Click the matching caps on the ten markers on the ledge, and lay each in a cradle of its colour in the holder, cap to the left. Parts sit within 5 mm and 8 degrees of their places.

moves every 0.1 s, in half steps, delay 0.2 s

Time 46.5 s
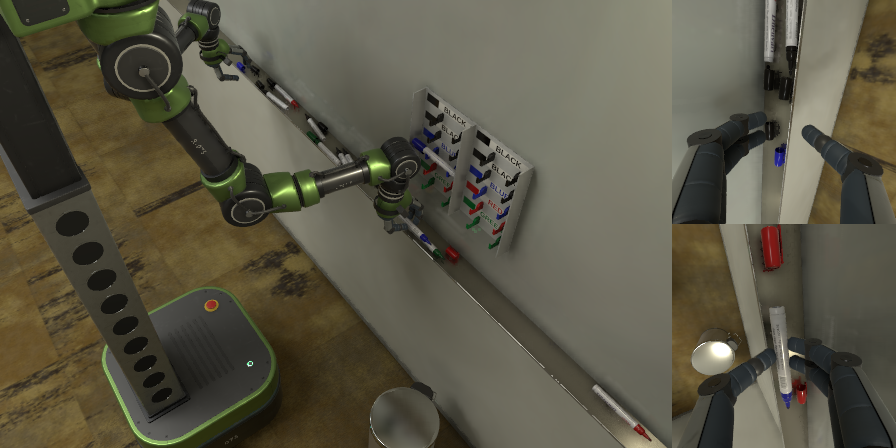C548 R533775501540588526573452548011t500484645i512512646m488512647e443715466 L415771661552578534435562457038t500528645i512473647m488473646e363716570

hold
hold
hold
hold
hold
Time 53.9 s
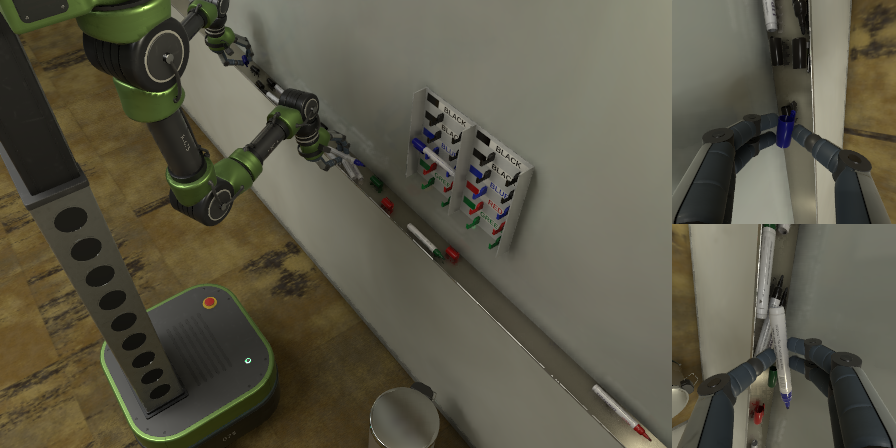C548 R493767556558565548531427561011t500483645i512511646m488511646e419719465 L421767668555577531423561485014t500516644i512486646m488485646e365716572

R480490530493448439500 L580450366556560478500
R481492531492450438500 L584450368559556478500
R481494531491450436500 L584452368559554478500
R483494532491452436500 L584456371560550476500
R485496536489454434500 L586458372560548476500
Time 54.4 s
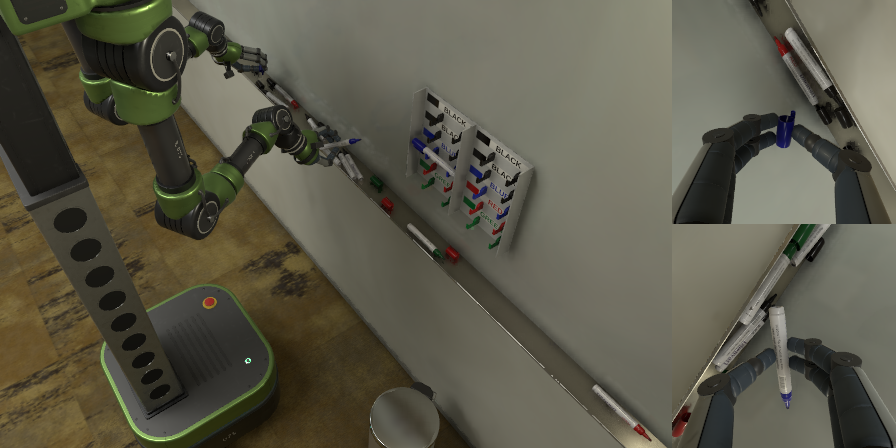C548 R489764563559543568473431567011t500483645i512511646m488511646e415719458 L438757640579555529438567542014t500516644i512486646m488485646e351719547

R488498538491456433500 L589460374561546474500
R489502541493458432500 L592462374560544473500
R490506542496460432500 L594464375560540473500
R493508542501464432500 L594466375560538473500
R494512537503470439500 L592470381557534474500
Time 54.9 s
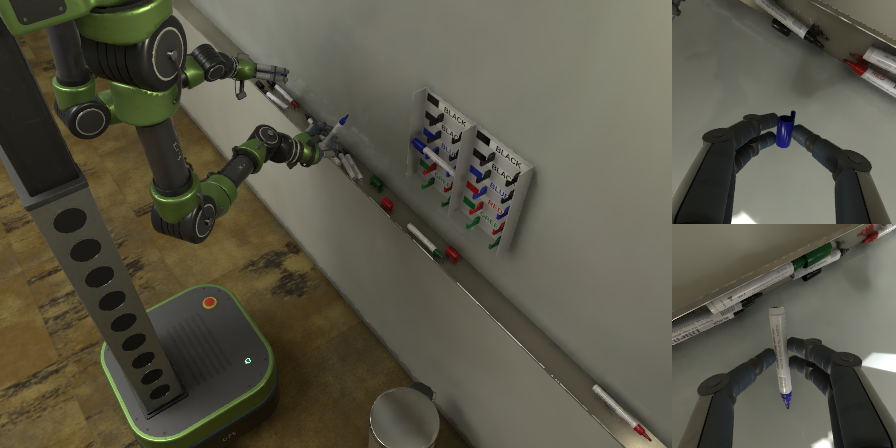C548 R486764572548520585423464552010t500483645i512511646m488511646e415719458 L459747611595527517472544586014t500516644i512486646m488485646e338717540

R496516531505476447500 L590472387551530475500t500494499i500505499m500505498
R496520527504482459500 L585480398548526477500
R500528522504488469500 L579490411542522478500
R500534514504492481500 L570504430534516482500
R500542507502496489500 L557518449525512485500
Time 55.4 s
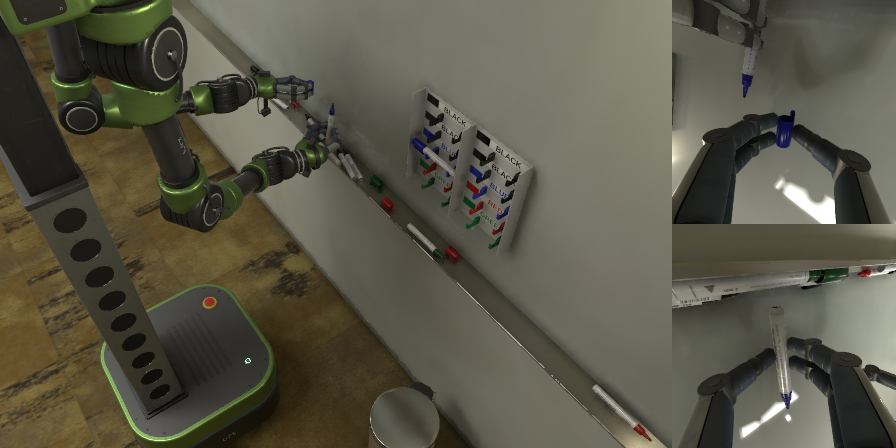C548 R485767579538504592408493538010t500483645i512511646m488511646e419718468 L476742590600507504494514599014t500516645i512486646m488485646e341718546

R499534502 L540520470
R498520499 L521514483506504495500
hold
R498500499
hold
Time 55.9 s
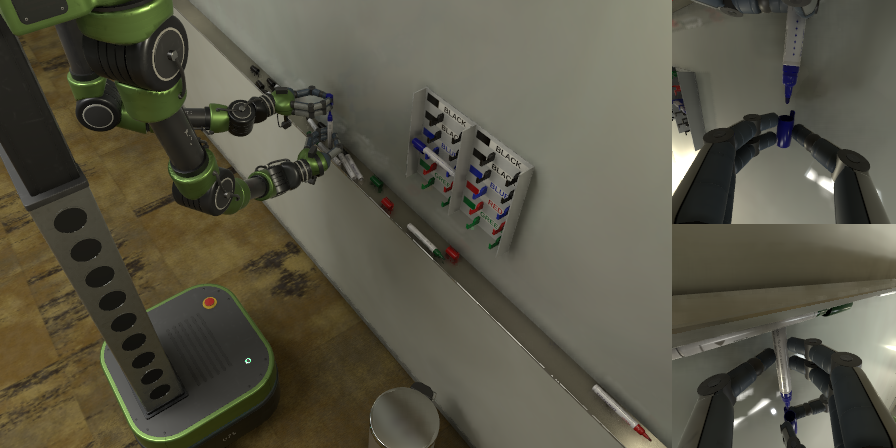C548 R486774580536500593407499536010t500483645i512511646m488511646e422717474 L486745581600499498502501600014t500516645i512486646m488485645e349719549

hold
hold
L497502501502500501500
R498502499 L496512499501500503500
L493526500501500506500
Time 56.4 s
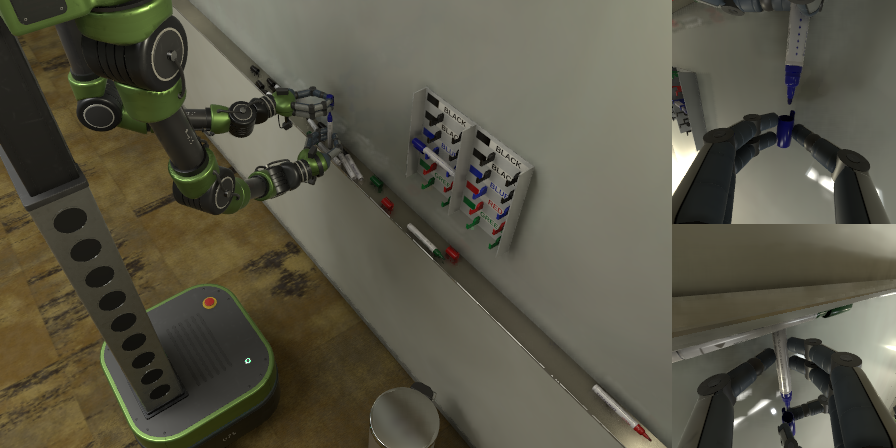C548 R486774580536500593407499536010t500483645i512511646m488511646e422717475 L486745581600499498502501600014t500516645i512486646m488485645e349719549

L494534498
L496536499
L498534499
L500532500
L500526500
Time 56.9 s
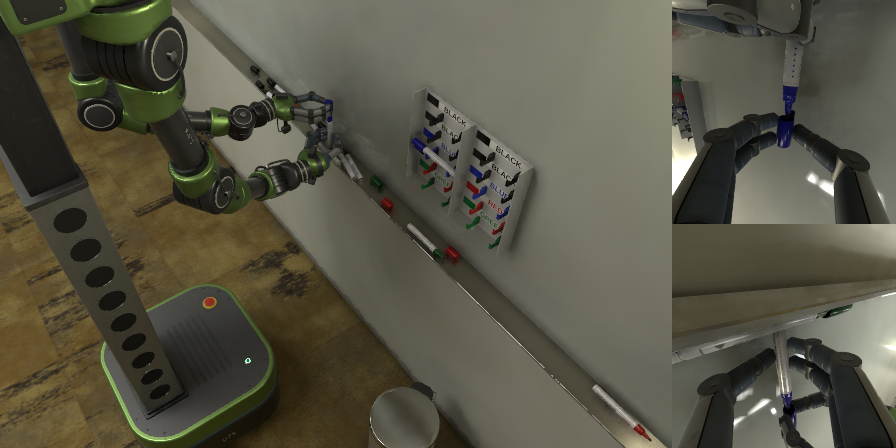C548 R486774580536500593407499536010t500483645i512511646m488511646e422717475 L485750581600501498502500600014t500516645i512486646m488485645e350719549

L500520500
L498512499
L498506499
L498502499499500502500
R499502497
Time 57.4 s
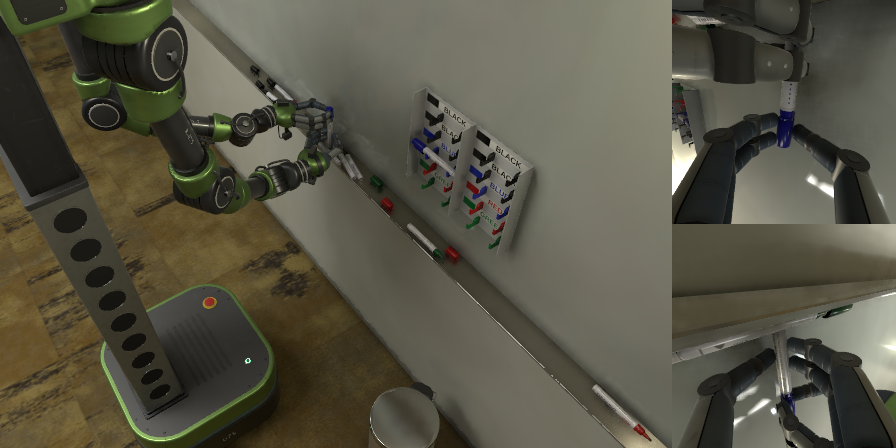C548 R486774580536500593407499536010t500483645i512511646m488511646e422717475 L485755582600501498502500600014t500516645i512486646m488485645e352719550

Lt500493498i500506498
hold
Rt500512495i500491496m500491496 Lt500496499i500503499m500502499
Rt500517493i500487495m500487495 Lt500501500i500501500m500501500
Ri500487494m500486494 Lt500502500i500498500m500499500
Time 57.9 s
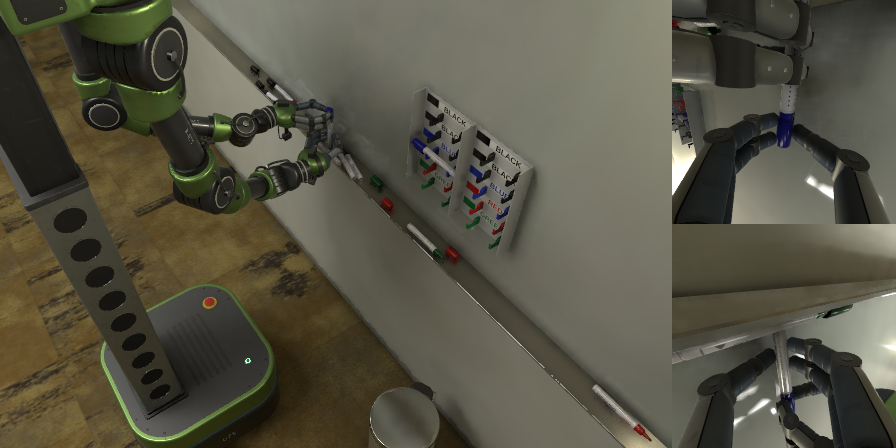C548 R486774580536500593407499536010t500483645i512511646m488511646e422717475 L485756582600502498502501600014t500516645i512486647m488485645e352719550

Lt500503500i500497500m500497500
Ri500486494 Lt500503500i500496500m500496500
hold
Lt500502500i500496500
Lm500498501
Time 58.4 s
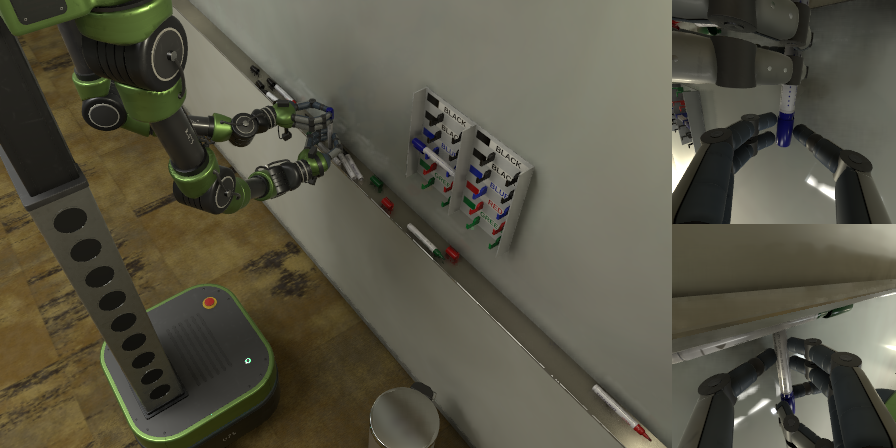C548 R486774580536500593407499536009t500484644i512511646m488511646e422717475 L485756582600502498502501600021t500520645i512482647m488482646e351719550

L498496499t500501500
L498492499m500498501
L498480499
L498464499
L499450497
L499446497
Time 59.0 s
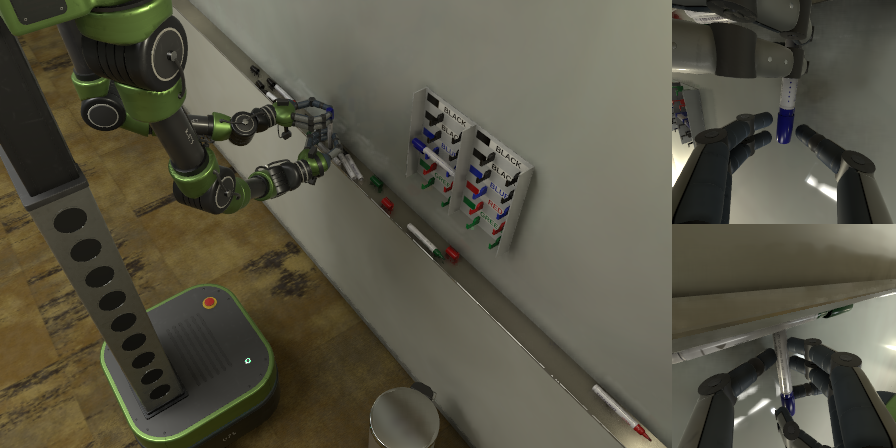C548 R486774580536500593407499536009t500484644i512511646m488511646e422717475 L485752582600502498502501600025t500522645i512479647m488479647e350719549

L500456510501500498500
L502474533502500497500
L502490543
R498502499 L502502533
L500510514
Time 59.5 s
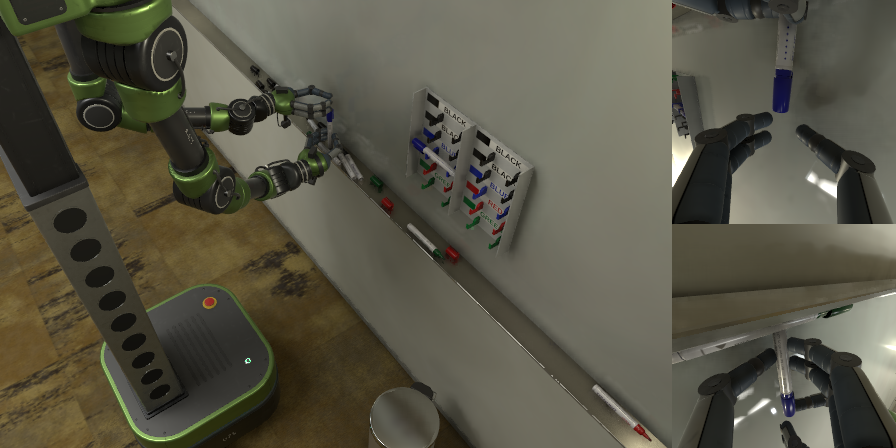C548 R486774580536500593407499536009t500484644i512511646m488511646e422717475 L485745585600501498502500600025t500522645i512479647m488479647e349719549

L501514503
L498518499
L499522497
L498526499500500500500
L498532499
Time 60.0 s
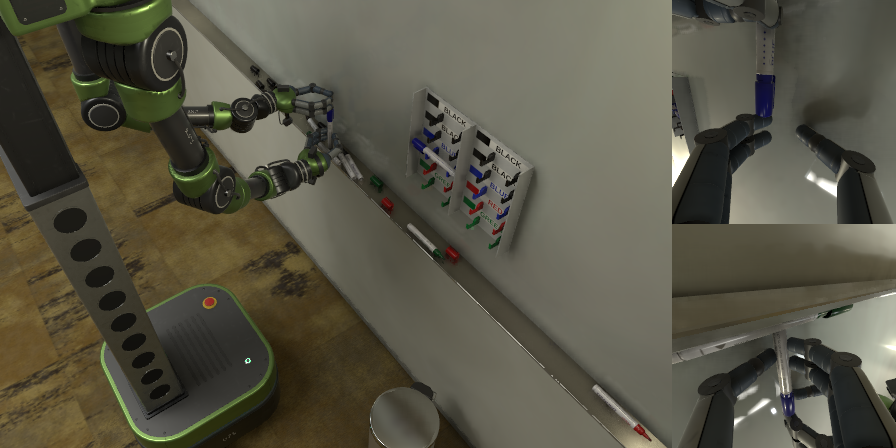C548 R486774580536500593407499536009t500484644i512511646m488511646e423717475 L485747587600500498502500600026t500522645i512479647m488479647e351719549

L497534498
hold
Li500503499
Li500504499
hold
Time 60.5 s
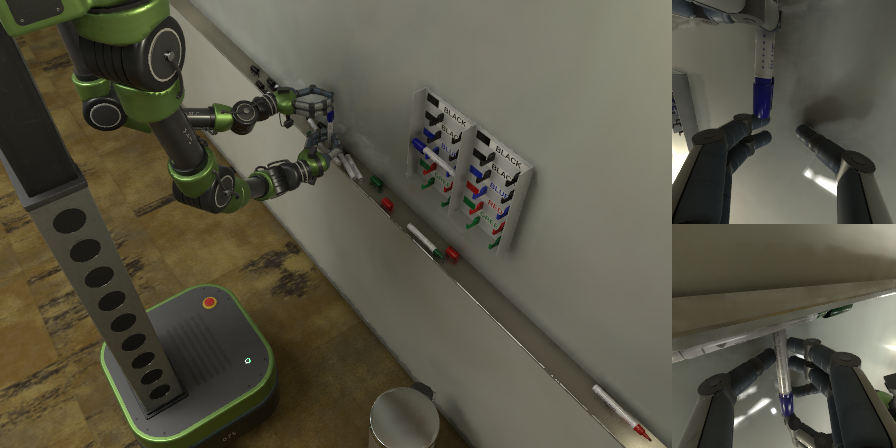C548 R486774580536500593407499536009t500484645i512510646m488510646e423717476 L486748587600498498502502600027t500522645i512476647m488479647e352719550

Li500505499
L494528498t500502500i500503499m500498500
L482510498
L470492498i500503500
R500498500 L455482498504500505500i500503500
R502494497501500503500 L447478500501498506500
R504484491502502508500 L447480500494496505500i500501500
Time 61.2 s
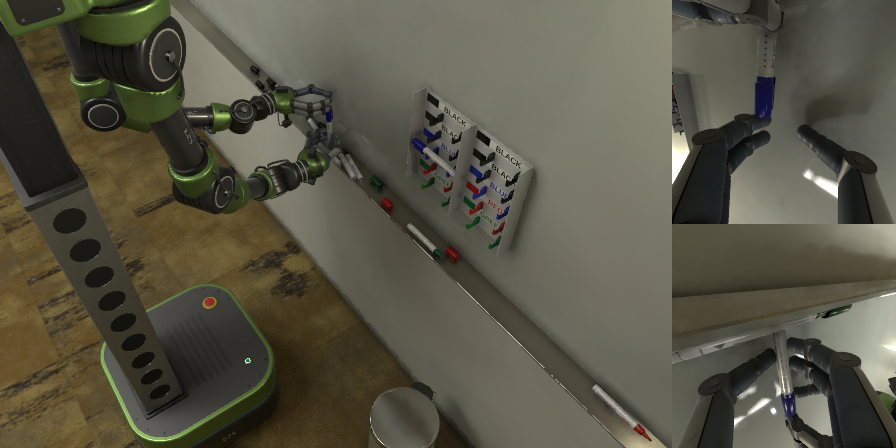C548 R485774580536500593407499536009t500485644i512511646m488511646e422717475 L482747588600500498502502600028t500523645i512479647m488478647e348719548

R506470480506504516500 L453488501490494508500i500498500
R516456463513506533500 L462496503484492509500
R523452445521508551500 L472502505480492511500
R532452432526510564500 L478504507478490511500
R534456426532510570500 L481504506478490511500
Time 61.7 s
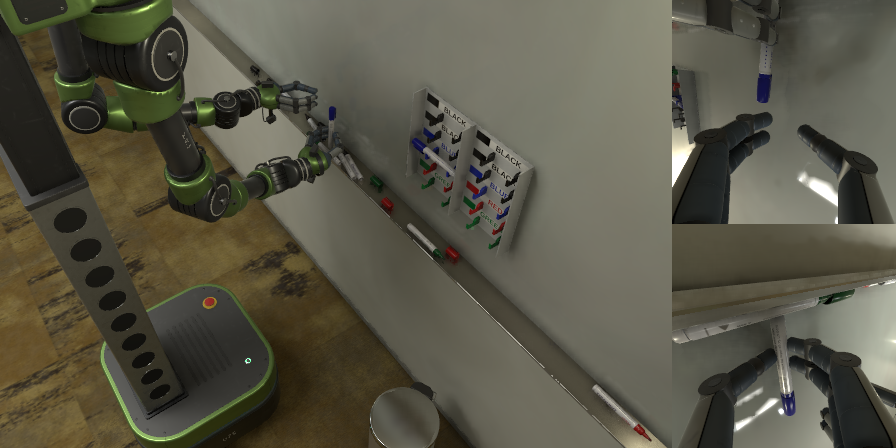C548 R488768575539501592409482538009t500485644i512511646m488511646e418719465 L473745589600506502497510600029t500524645i512478646m488477647e338718545

R533460428533510569500 L481506506478488511500
R529464433532510563500 L479506505475488512500
R526466438531508558500 L478506507475488512500
R526468441529508556500 L478506507473486511500
R528470442530508555500 L478508507473486511500
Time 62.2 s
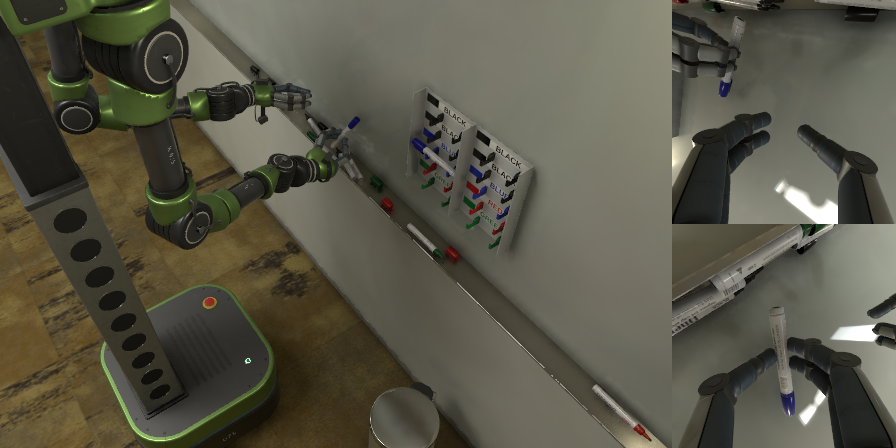C548 R495761562544501590430438536009t500485644i512511646m488511646e410719452 L469746591599514508489524596029t500524645i512478646m488477647e335717544

R529470440529508556500 L478508507472484510500
R530470436532510559500 L479510510472484510500
R532468432536510564500 L478512511470482508500
R537466426543510571500 L476512513467480509500
R541462419549510577500 L475514515465476508500
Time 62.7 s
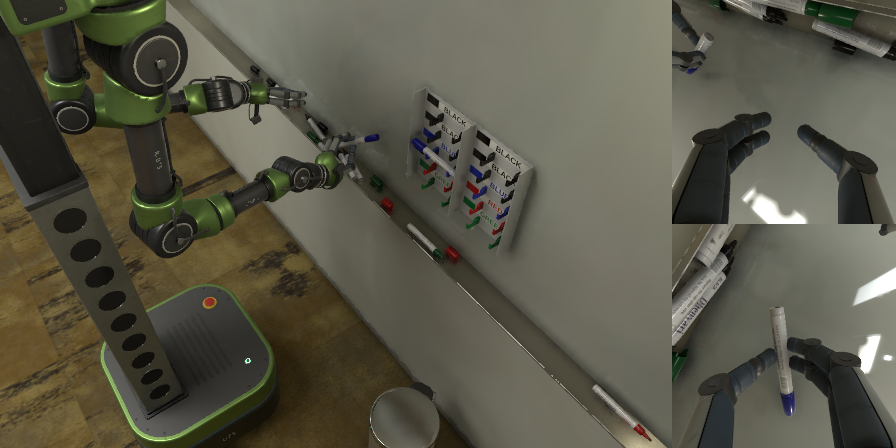C548 R501755549550501586463410522009t500485644i512511646m488511646e403718449 L465749593596524515476541588029t500524645i512478646m488477647e334717544

R546456413555512582500 L475514515464474507500
R548454409557512583500 L475516515464474507500
R551454409559512584500 L477518516463474508500
R551456409560512582500 L477518516463474508500
R551458409562512582500 L479518517463472508500
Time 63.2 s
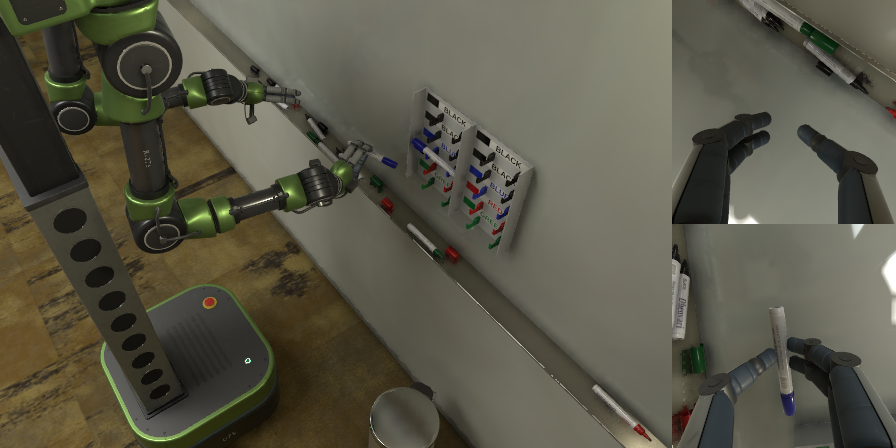C548 R512746529558501581525405483009t500485644i512511646m488511646e402718454 L460753596590535524458561567029t500524645i512478646m488477647e335717544

R552460407564512580500 L479518517465472508500
R554462408565512579500 L481518516465472508500
R554462408566512577500 L481518516465472508500
R555464409567514575500 L481518516464470509500
R555464409569514577500 L480518518465470508500
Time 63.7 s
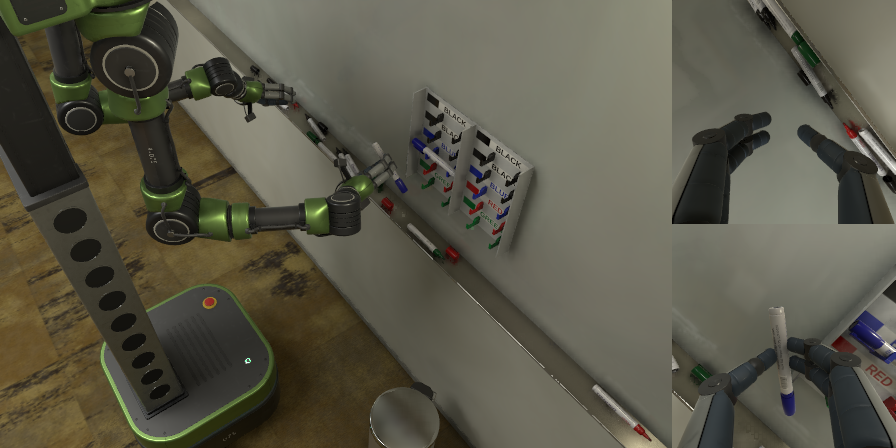C548 R522739511565500576564445446009t500485644i512511646m488511646e413719458 L456756600583546530445572542029t500524645i512478646m488477647e339718544

R555464409570514575500 L480518518467470509500
R554464411571512573500 L482520519467470509500
R554464411573512570500 L485520519467468509500
R556466412574514568500 L486522520467468509500
R559466412577514568500 L488522521468468507500
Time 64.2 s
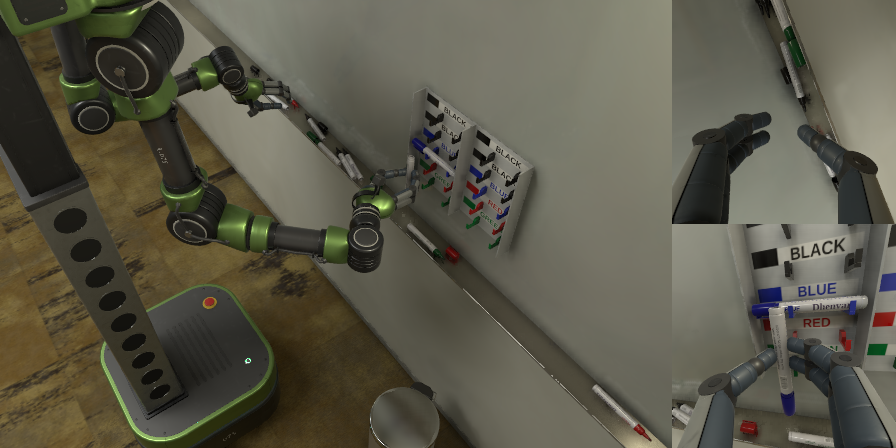C548 R535731490572500569567523430009t500485644i512511646m488511646e424718456 L452761604571561535433574507029t500524645i512478646m488477647e346719546

R559468414577514568500 L487524523470468508500
R560468413578514566500 L488522521470466508500
R559470414579514564500 L488522521473468508500
R557472418578514559500 L489520516474470506500
R553474423575512557500 L489516516479474505500
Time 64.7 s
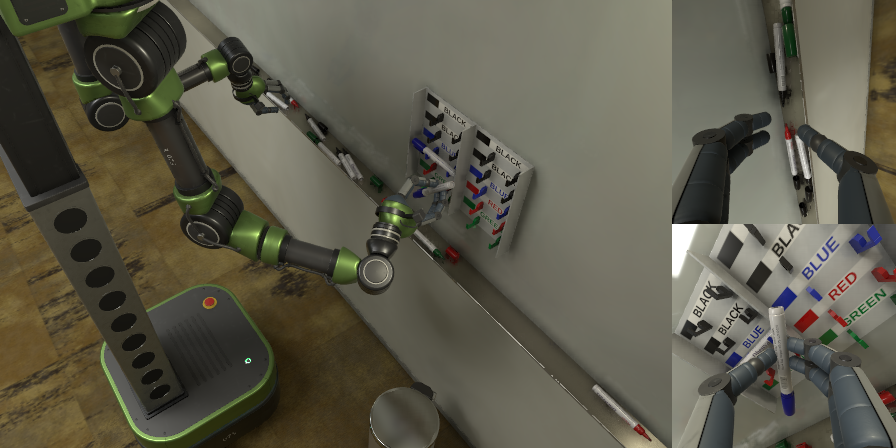C548 R548724471579500562535583456009t500485644i512511646m488511646e430718454 L449767609559573536431568475029t500524645i512478646m488477647e354719550

R546474430566512548500 L492512512482480505500
R538478441555510540500 L493508510488484504500
R524486461538508526500
L496502502
L497500501
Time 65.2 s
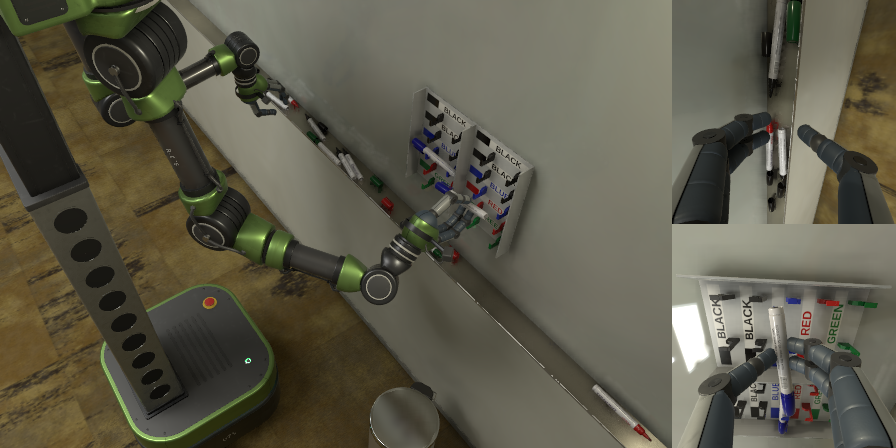C548 R558720457583500556502600498009t500485644i512511646m488511646e432717452 L448770611551579535434562457029t500524645i512478646m488477647e358719553

hold
hold
hold
hold
R496498502 L497500501
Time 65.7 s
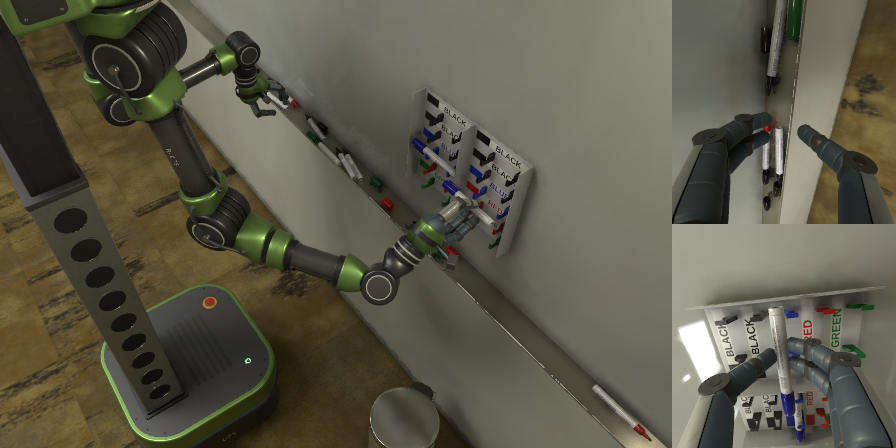C548 R558720456583500555500600501009t500485644i512511646m488511646e432717452 L448770611551579535434562457029t500524645i512478646m488477647e358719553

L496500502
hold
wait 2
R517496514502500501500
R536496525502498501500
R548496533
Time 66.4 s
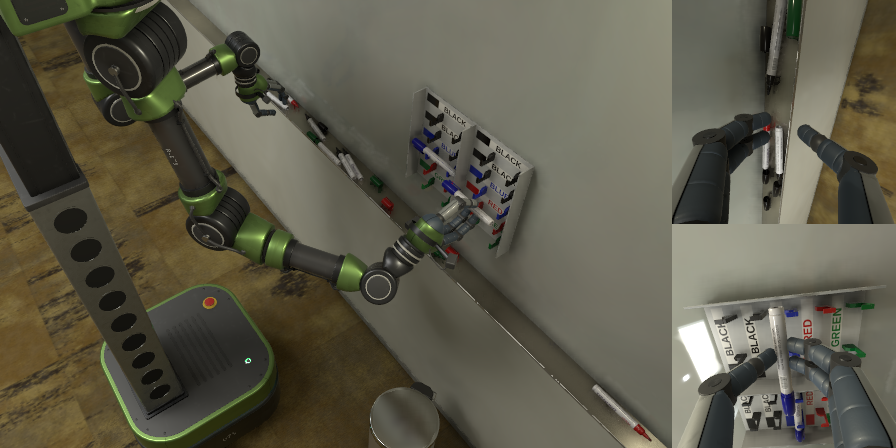C548 R559720457583500555500600501009t500485644i512511646m488511646e432717453 L448770612551579535434562457029t500524645i512478646m488477647e358719553

R546500529
R533504523
R520506514
R507510507
R501514503t500512495i500489495m500489495
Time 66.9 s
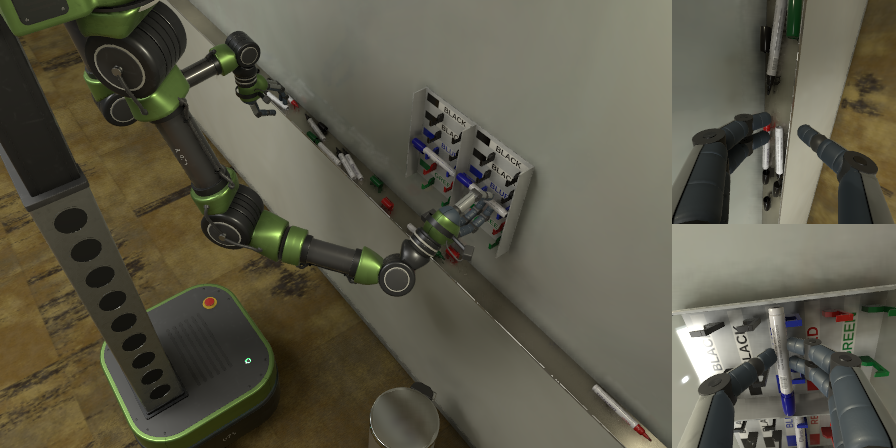C548 R568720462583500556499600502009t500485644i512511646m488511646e440715452 L448770612551579535434562457029t500524645i512478646m488477647e358719553

R497512501t500504499i500496499m500496499
R497508501t500499500i500501500m500501500
Rt500498500i500502500m500502500
Rt500497500i500503500m500503500
Rt500496500i500504500m500504500
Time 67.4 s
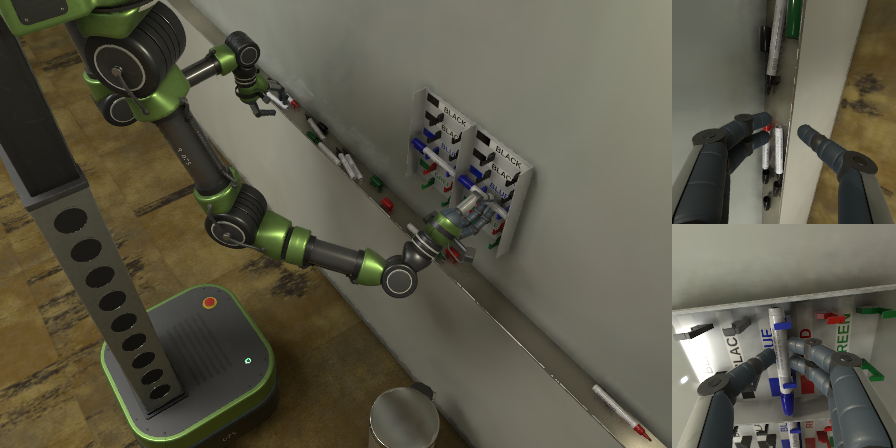C548 R568723463583500556499600502014t500482645i512513646m488513647e441715452 L448770612551579535434562457029t500524645i512478646m488477647e358719553

hold
Rt500499500i500505500m500505500
Ri500504500m500504500
Ri500504500
Rt500500501m500502500
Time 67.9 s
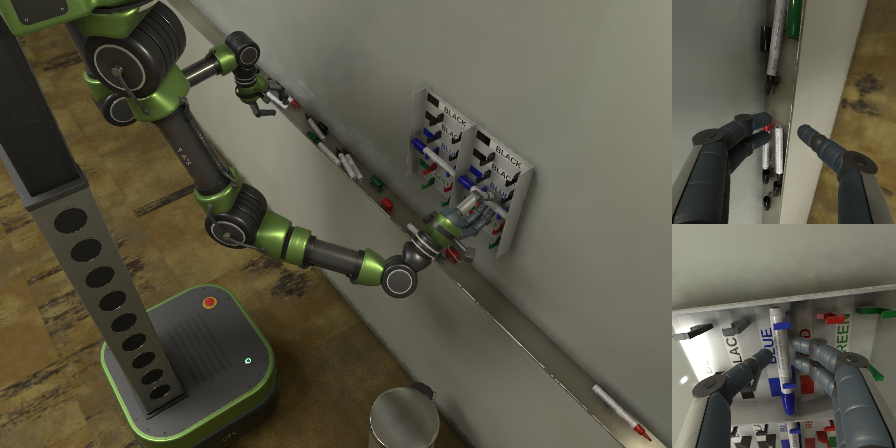C548 R568723463583500556499600502022t500479645i512518646m488518647e441715452 L448770612551579535434562457029t500524645i512478646m488477647e358719553

hold
R496498499t500499500
hold
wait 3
R486498493
R471496482
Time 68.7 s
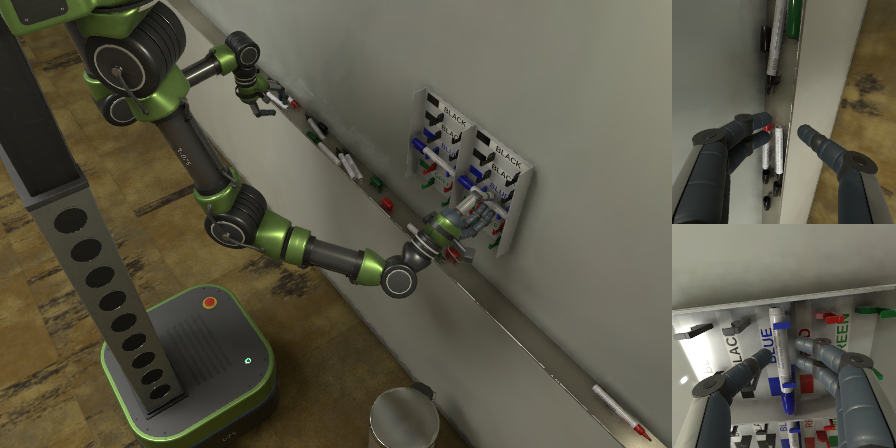C548 R568723463583500556499600502025t500478645i512520646m488520647e441715452 L448770612551579535434562457029t500524645i512478646m488477647e358719553

R451496469
R437496468494500498500t500498500i500502500m500502500
R423508505468498490500
R414520555440496481500m500502500
R408532595418494475500
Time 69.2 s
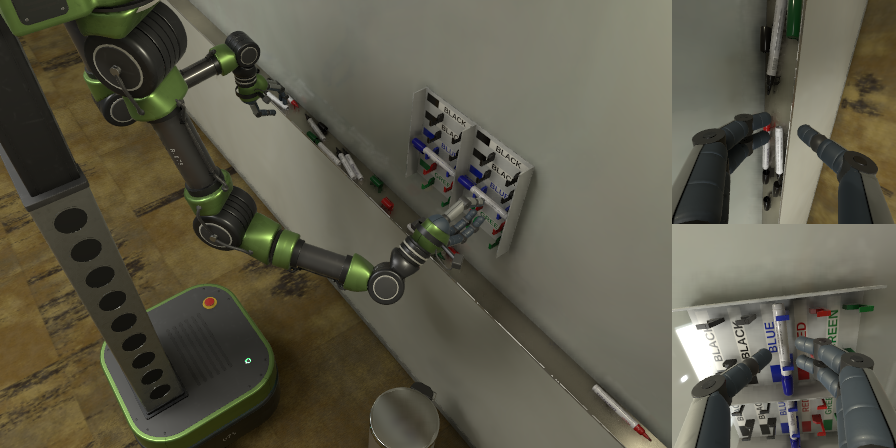C548 R557724460583503556501600492028t500477645i512522646m488522647e433717452 L448770611551579535434562457029t500524645i512478646m488477647e358719553

R405536609408490471500
R404538614405484469500
R406540615406480467500
R408544616408476468500
R408546616409472466500
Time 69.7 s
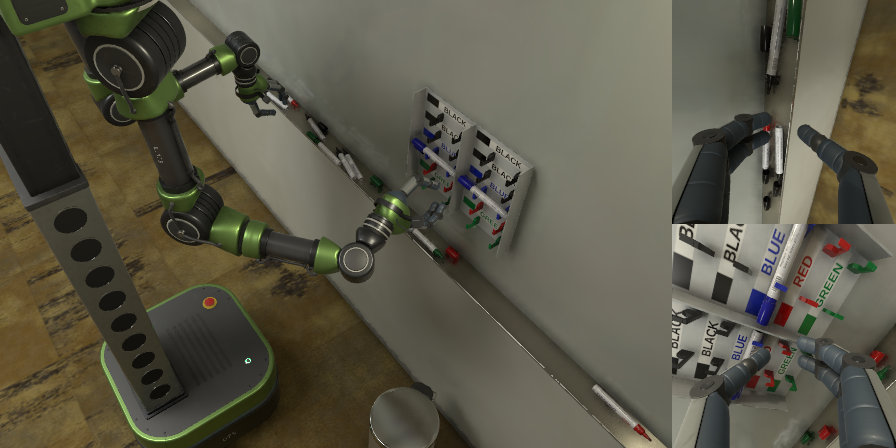C548 R538732483581523554523572435029t500476645i512522646m488522647e415719458 L448770612551579535434562457029t500524645i512478646m488477647e358719553

R409546617411468468500
R411548618412466466500
R413550620412462469500
R413550620414460470500
R415550619414456473500
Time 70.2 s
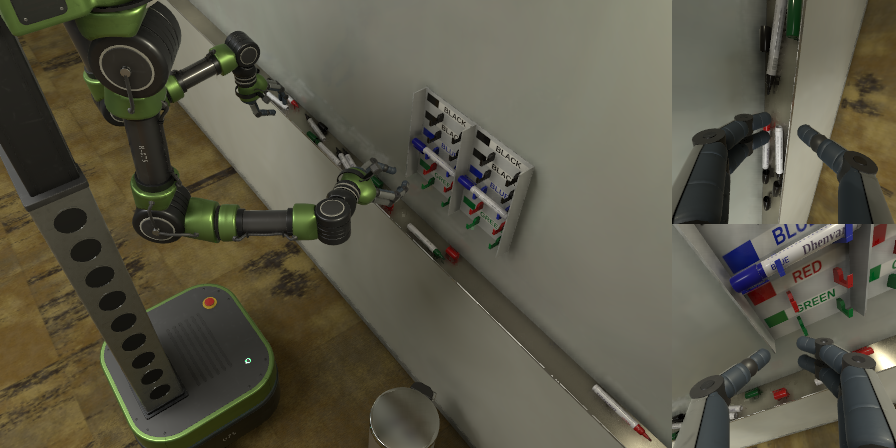C548 R521742505577538551548518414029t500476645i512522646m488522647e401718458 L448770612551579535434562457029t500524645i512478646m488477647e358719553

R418550619415454475500
R421552618415450478500
R423554619416448481500
R423554619419444483500
R424556620420440486500
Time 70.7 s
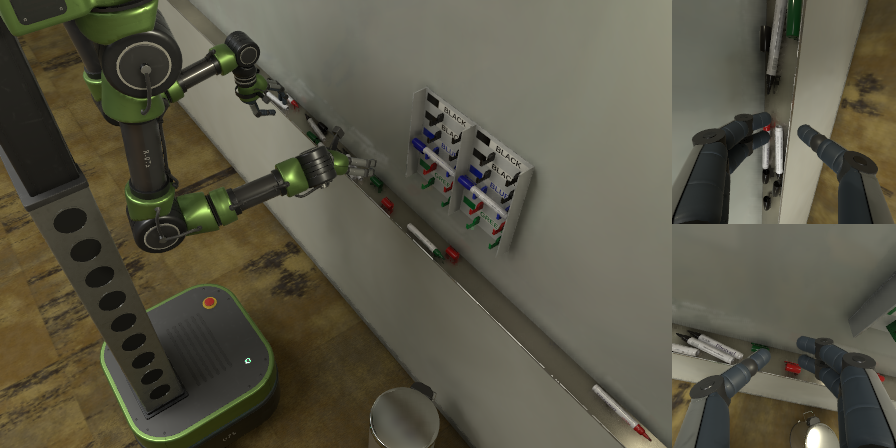C548 R504754531568556546572461442029t500476645i512522646m488522647e404718452 L448770612551579535434562457029t500524645i512478646m488477647e358719553

R426558621423436488500
R429558621426434491500
R432556616431434494500
R436552607437438496500
R445544593448444498500
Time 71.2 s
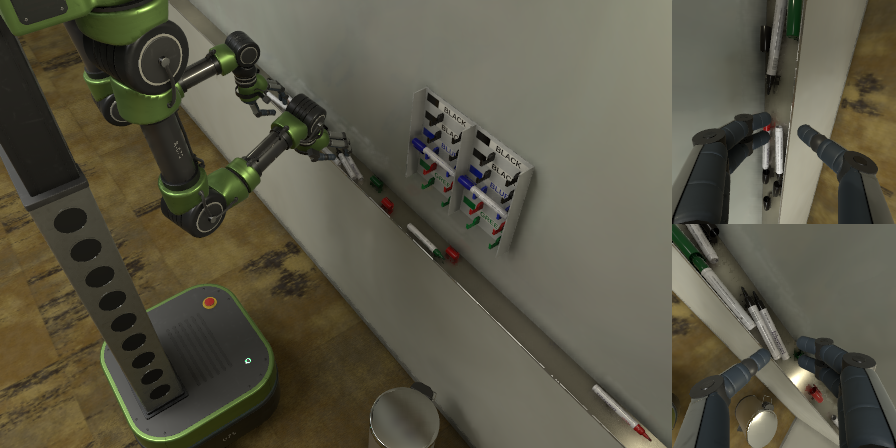C548 R488768559553576537578439514029t500476645i512522646m488522647e421718467 L448770612551579535434562457029t500524645i512478646m488477647e358719553

R455536576460454499500
R470520547476470500500
R484510520487484501500
L499498497
R499500497
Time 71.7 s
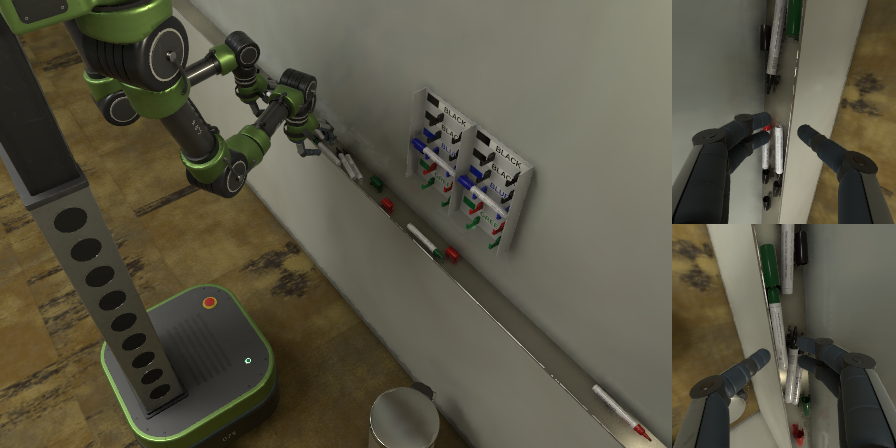C548 R481774571545584531570445546029t500476645i512522646m488522647e428714485 L447770612551579535434562457029t500524645i512478646m488477647e358719553

hold
hold
hold
hold
R499498497
hold
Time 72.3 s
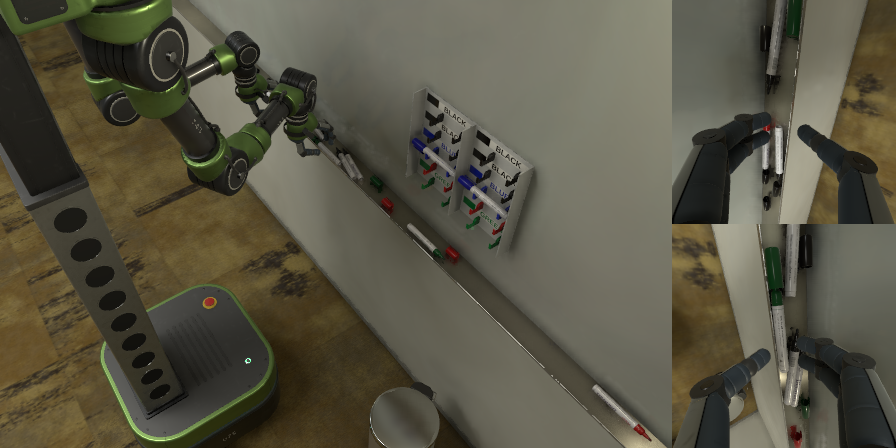C548 R481774571545584531570446547029t500476645i512522646m488522647e429714485 L448770612551579535434562457029t500524645i512478646m488477647e358719553

R501500496
hold
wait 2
R503506502494500508500
R507516505489500516500
R512524508485500521500
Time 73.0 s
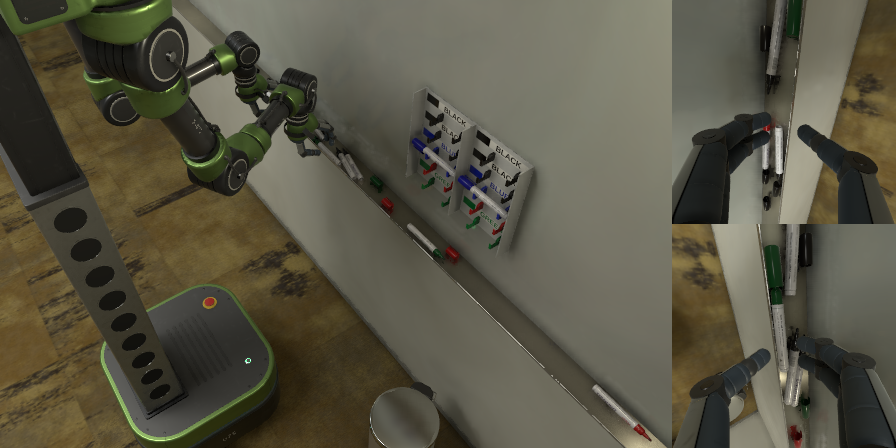C548 R481774571545584531570446547029t500476645i512522646m488522647e429714485 L448770612551579535434562457029t500524645i512478646m488477647e358719553

R513526506484500523500
R511528505
R508526503494500508500
R504524501
R506520502
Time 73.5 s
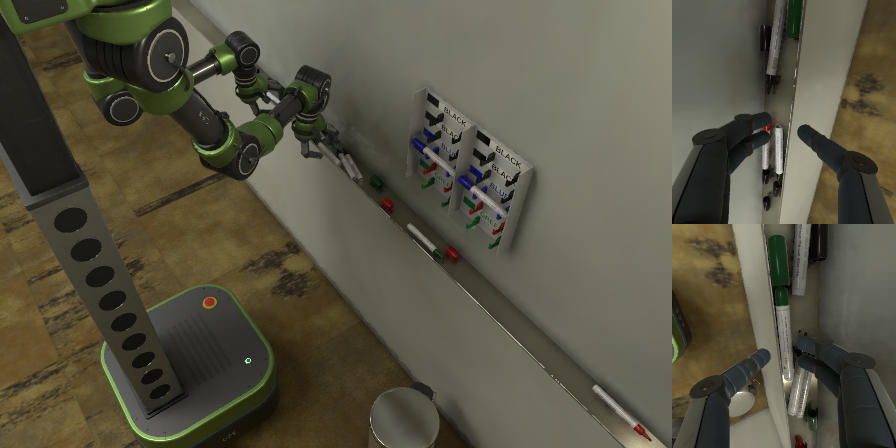C548 R483780572533592522576460551029t500476645i512522646m488522647e436709494 L448770612551579535434562457029t500524645i512478646m488477647e358719553

R504516501
R502514501t500503500i500496500m500496500
R502510501t500504500m500495500
R505506503i500496500m500495500
R508502503t500504500i500496500m500495500
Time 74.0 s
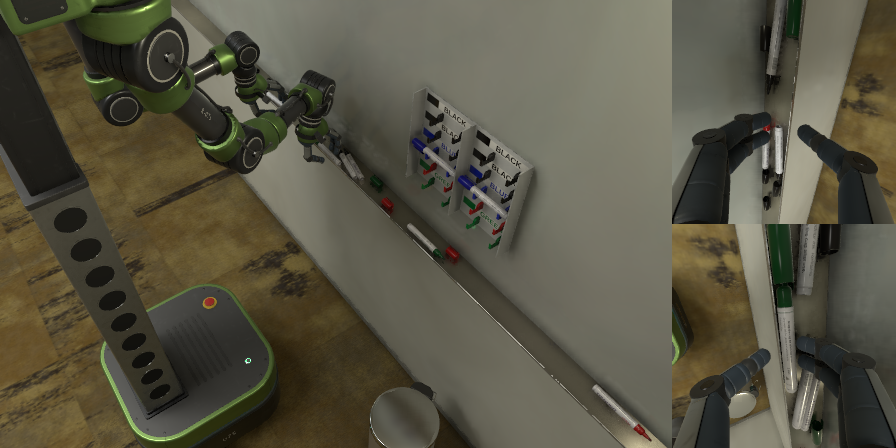C548 R484784573532592522576461551024t500479645i512520646m488520647e437708496 L448770612551579535434562457029t500524645i512478646m488477647e358719553

R508500503t500504500i500496500m500495500
Rt500504500i500496500m500495500
R503502499t500499500i500496500
Ri500496500m500495500
R499504497i500495500
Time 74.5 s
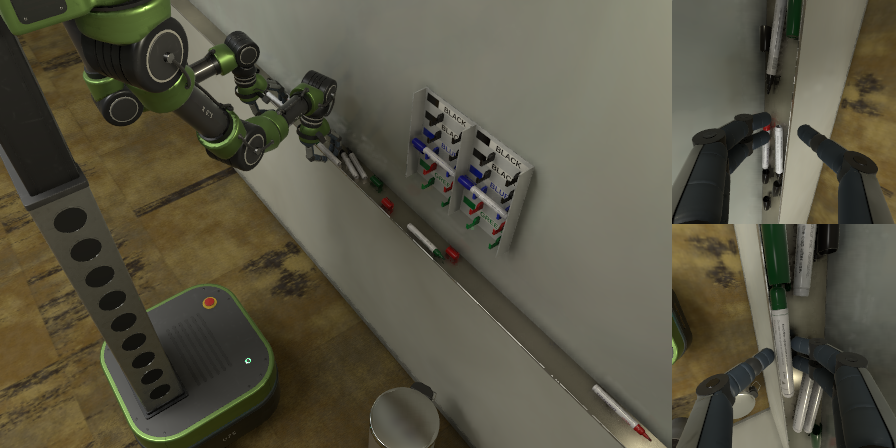C548 R485784573533592522576461551017t500481646i512515646m488515646e438707497 L447770612551579535434562457029t500524645i512478646m488477647e358719553

Ri500495500m500495500
R496504495t500501500i500495500m500495500
R496502495i500494500m500494500
R496498495i500493499m500493499
R496494495i500492499m500492499
